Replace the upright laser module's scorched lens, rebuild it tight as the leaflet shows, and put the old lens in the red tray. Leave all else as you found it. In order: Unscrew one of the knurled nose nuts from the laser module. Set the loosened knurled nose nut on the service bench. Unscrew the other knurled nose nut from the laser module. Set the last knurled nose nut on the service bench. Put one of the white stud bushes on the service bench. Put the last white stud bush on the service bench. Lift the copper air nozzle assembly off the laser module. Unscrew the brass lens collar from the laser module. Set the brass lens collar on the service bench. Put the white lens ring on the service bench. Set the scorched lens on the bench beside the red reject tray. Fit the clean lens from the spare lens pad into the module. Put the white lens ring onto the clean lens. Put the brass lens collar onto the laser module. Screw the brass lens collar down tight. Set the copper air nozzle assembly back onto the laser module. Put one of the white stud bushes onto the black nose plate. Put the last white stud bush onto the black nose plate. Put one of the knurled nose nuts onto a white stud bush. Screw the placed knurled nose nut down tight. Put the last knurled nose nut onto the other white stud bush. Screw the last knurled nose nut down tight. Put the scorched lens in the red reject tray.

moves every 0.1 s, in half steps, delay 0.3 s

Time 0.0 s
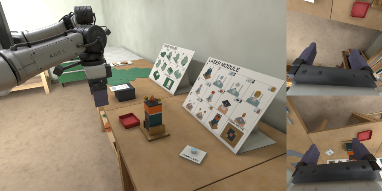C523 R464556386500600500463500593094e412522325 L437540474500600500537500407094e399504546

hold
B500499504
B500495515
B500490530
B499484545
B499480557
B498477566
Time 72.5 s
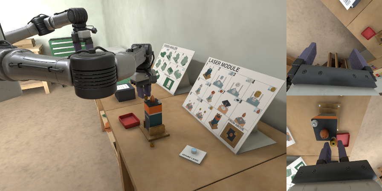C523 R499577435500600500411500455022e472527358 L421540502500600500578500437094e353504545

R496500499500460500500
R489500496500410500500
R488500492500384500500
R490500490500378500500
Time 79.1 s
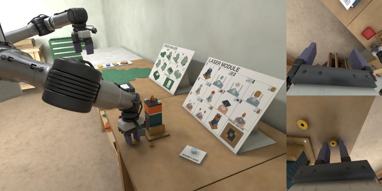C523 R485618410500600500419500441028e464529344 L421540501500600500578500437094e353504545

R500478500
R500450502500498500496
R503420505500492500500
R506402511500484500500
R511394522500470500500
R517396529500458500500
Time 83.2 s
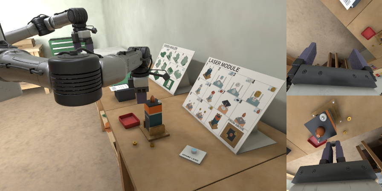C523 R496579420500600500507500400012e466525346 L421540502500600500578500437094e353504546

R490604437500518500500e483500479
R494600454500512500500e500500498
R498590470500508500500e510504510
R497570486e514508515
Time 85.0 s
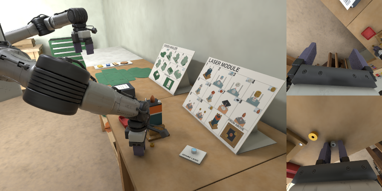C523 R492619396499600500485500401024e459526338 L421540502500600500578500437094e353504545

R525394531500508500500
R536394543500512500500
R546400553500514500500
R554406560500516500500
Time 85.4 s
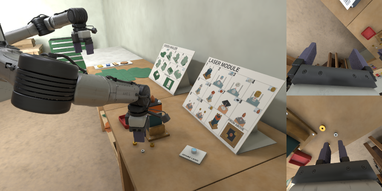C523 R494602399500600500483500402024e456523334 L421540501500600500578500437094e353504546

R559416567500518500500
R560430571500518500500
R557454567500518500500
R549476559500516500500
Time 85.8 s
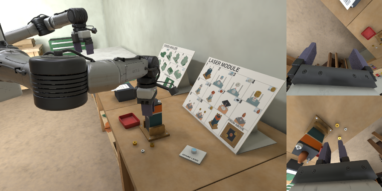C523 R504581410500600500472500404024e460524339 L421540501500600500578500437094e353504545

R533506540500510500500
R519524522
R508524507500502498500
hold
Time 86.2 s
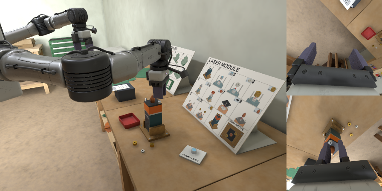C523 R516572423500600500461500408024e470526353 L421540502500600500578500437094e353504545

hold
R500498500500500500500
R500502500e502494500
R500512502e502496502
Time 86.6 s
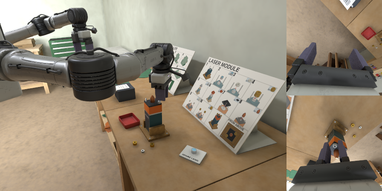C523 R517576425500600500459500409024e472527356 L421540501500600500578500437094e353504545

R500524500e502500502
R498526500
R498520500500500500485
hold
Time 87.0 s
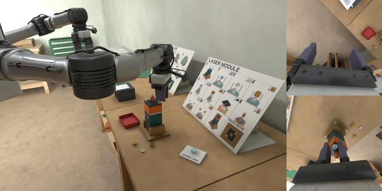C523 R517578425500600500459500409024e472527357 L421540502500600500578500437094e353504546

hold
hold
hold
hold
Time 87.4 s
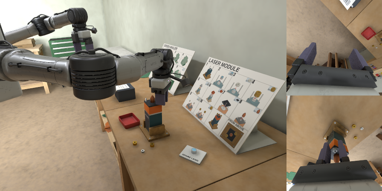C523 R517581425500600500459500409024e472527357 L421540502500600500578500437094e353504545

hold
R500500500500500500496
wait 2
R500482500
R501464496
R502466479
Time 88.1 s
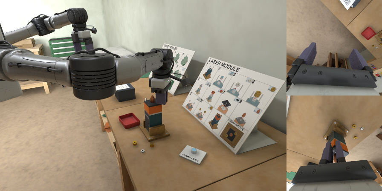C523 R517581425500600500459500409012e472527357 L421540502500600500578500437094e353504545

R501488459
R500520434
R501550418
R501576412
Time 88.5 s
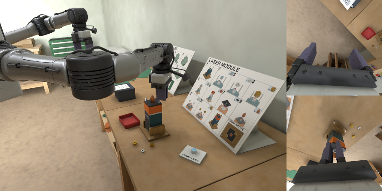C523 R517576422500600500459500409012e471526355 L421540502500600500578500437094e353504545

R502592414
R502602424
R500604434
R500598451
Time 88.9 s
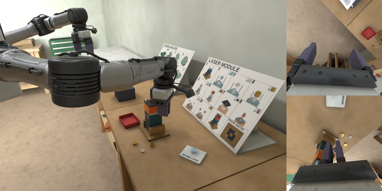C523 R517587405500600500460500409012e465526346 L421540501500600500578500437094e353504545

R501586467
R501566484
R501548494
R500532500
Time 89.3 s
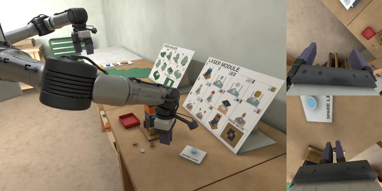C523 R517609393500600500459500409012e463527343 L421540501500600500578500437094e353504545

R500520500500500500512
R500510500
hold
hold
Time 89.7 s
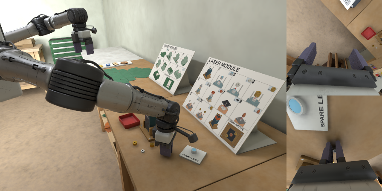C523 R518618391500600500460500409012e465529345 L421540502500600500578500437094e353504545

hold
hold
hold
hold
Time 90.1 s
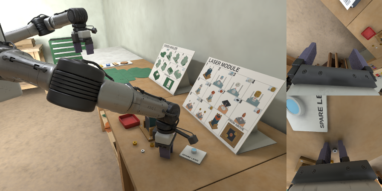C523 R518619391500600500460500409024e465529346 L421540502500600500578500437094e353504545

R500478502
R499452504500500500508
R497422513
R493404526
R489394543
R486392556
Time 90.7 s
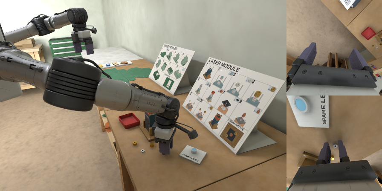C523 R517612392500600500460500409024e464528344 L421540502500600500578500437094e353504545

R482394569
R480400578
R478408587
R476420589
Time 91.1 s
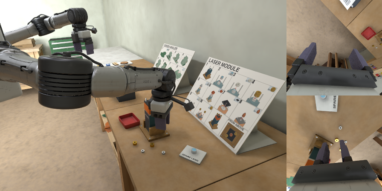C523 R515590401500600500460500409032e462525341 L421540502500600500578500437094e353504545

R477442585
R479466574e529498547 Le500502500
R485496552
R492516530
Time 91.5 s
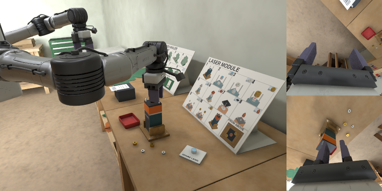C523 R510572419500600500460500409032e467525348 L421540502500600500578500437094e353504545

R496522511
hold
R500502500
hold
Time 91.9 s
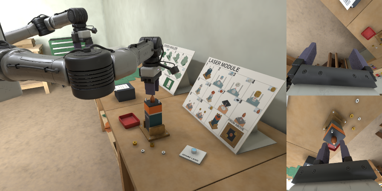C523 R508571429500600500460500408032e471526355 L421540502500600500578500437094e353504546

R500502500
R500512500
R500522500
R500528500
R500526500
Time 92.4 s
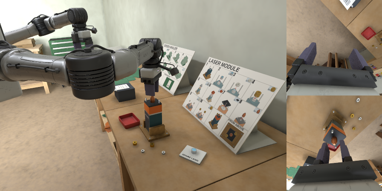C523 R507572429500600500460500409032e471526356 L421540502500600500578500437094e353504546

R500522500
R500516500500500500477
R500508500
hold
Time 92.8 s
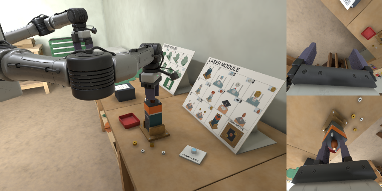C523 R507577429500600500460500409032e471527356 L421540502500600500578500437094e353504546

hold
hold
hold
hold
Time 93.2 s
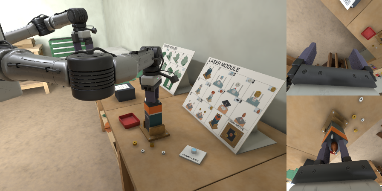C523 R508579429500600500460500409025e471527356 L421540502500600500578500437094e353504546

hold
R500484500
R500466500
R502452500
R502444500
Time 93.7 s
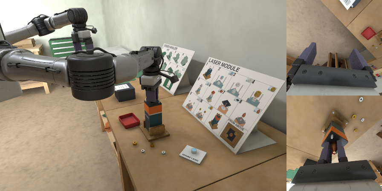C523 R507579429500600500460500409018e471527356 L421540502500600500578500437094e353504546

R500442500
R502444502
R513450505500496500500
R531458512500492500500
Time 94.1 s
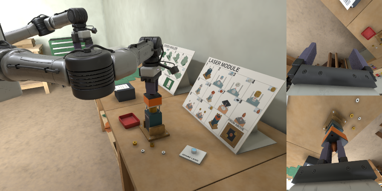C523 R508569429500600500460500409018e471526355 L421540502500600500578500437094e353504546

R553478519500486500500
R573502525500482500500
R580532530500480500500
R580556528500480498500e523508560
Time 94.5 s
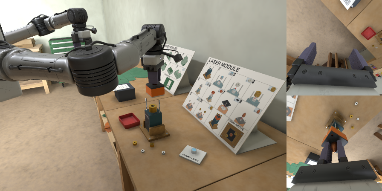C523 R512559430500600500463500407018e473524358 L421540501500600500578500437094e353504546

R569582524500482498500
R555596519500484498500
R539610512500488500500
R526612509
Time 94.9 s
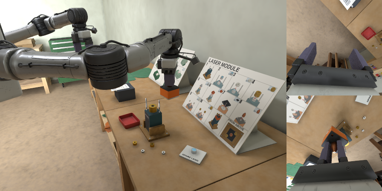C523 R528567436499600500477500403018e477526370 L421540502500600500578500437094e353504545

R515606505500496498500
R507594503
R502574500
R500554498e500514508
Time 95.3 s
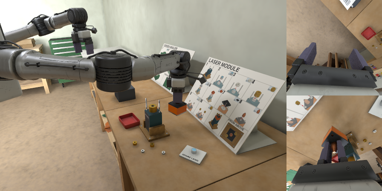C523 R536590439499600500484500401018e480532380 L421540502500600500578500437094e353504546

R500534500e499506506
R502522500500500500513
hold
R500504500
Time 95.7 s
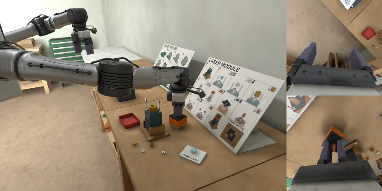C523 R536604439500600500485500401018e480538383 L421540501500600500578500437094e353504545

hold
hold
hold
hold
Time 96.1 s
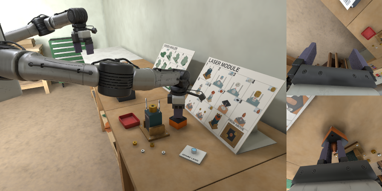C523 R536606439500600500485500401024e480539384 L421540501500600500578500437094e353504546

hold
R500474500
R498444498500502500509
R487412495502510500500
R469394488500518500500
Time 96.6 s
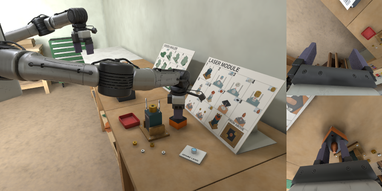C523 R536606439500600499485499401031e480539384 L421540502500600500578500437094e353504546

R445392481500530500500
R427404475500540500500
R412430470500548502500
R407456467500552502500
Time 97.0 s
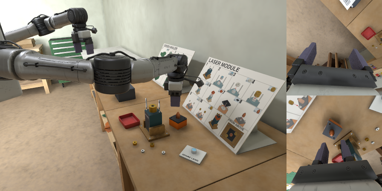C523 R532587437500600500475500403040e479533377 L421540502500600500578500437094e353504546

R420496472500546502500
R438532479500534502500
R465552489498520502500
R485552495
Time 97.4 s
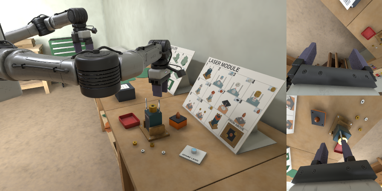C523 R514574431501600500444501417040e474528361 L421540501500600500578500437094e353504546

R496534501
R500512500
hold
hold
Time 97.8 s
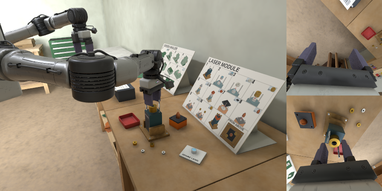C523 R507584429500600500434500425040e471528356 L421540502500600500578500437094e353504546

R500508500500508500500
R500518500502518500500
R500524500502532500500
R500524500500542500500
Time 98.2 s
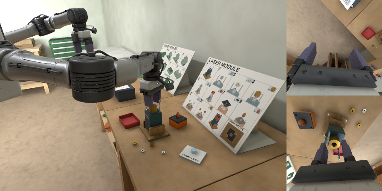C523 R508584429500600500434500425040e471529356 L421540502500600500578500437094e353504546

R500522500500542500500
R500518502500534500500
R500512500500524500500
R500508500500516500483
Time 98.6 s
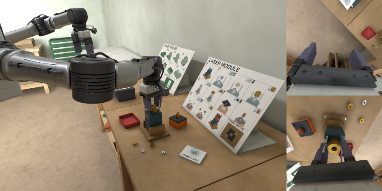C523 R508589429500600500418500443040e472529356 L421540501500600500578500437094e353504546

R500504500500508500500
hold
R500500500
hold
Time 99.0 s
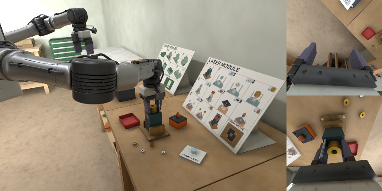C523 R508591429500600500410500457040e472530357 L421540502500600500578500437094e353504546

hold
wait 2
R500500500500452500500e502492500
R500500500500402500500
R500500500500378500500
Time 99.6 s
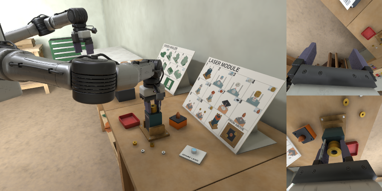C523 R507592429500600500409500458034e472530357 L421540502500600500578500437094e353504546

R500500500500376500500
R500500500500378500500
R500500500500386500500
R500500500500418500500
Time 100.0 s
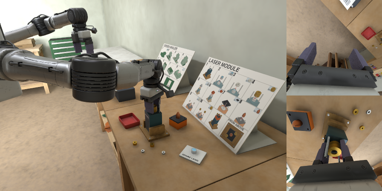C523 R507592429500600500446500416034e472529357 L421540501500600500578500437094e353504546

R500500500500454500510
R500500502500480500507
R500500502500500500500
R500500500500546500500
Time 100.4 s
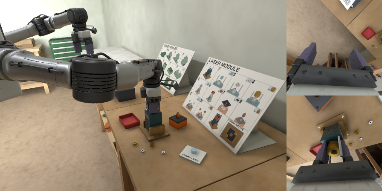C523 R507592429500600500520500402034e472530357 L421540501500600500578500437094e353504546

R500500498500594500500
R500500498500618500500
R502498500500622500500
R500500502500620500500e502494500
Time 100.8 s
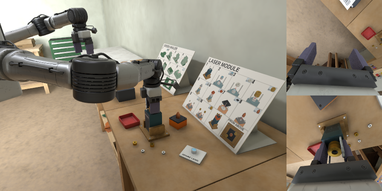C523 R507592429500600500524500403041e472530357 L421540502500600500578500437094e353504546

R500500502500614500500
R500500500500582500500
R500500498500546500484
R500500500500520500500
